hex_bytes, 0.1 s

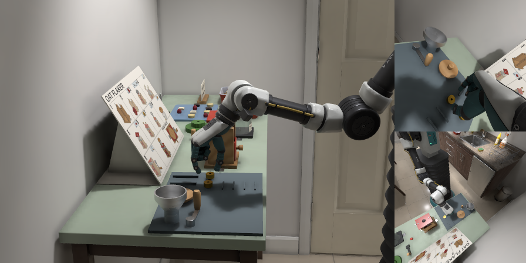R 9 543 1302, 0 100 1, -98 0 -20, 22, tips 15 21 124, 15 72 125, 6 44 74, -10 40 66, -22 39 60. Base. Camera 609, -1 32 95, 100 4 0

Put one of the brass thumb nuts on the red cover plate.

7FF7FE881800800800C5E800800800800800800800800800800800800800800800800800800
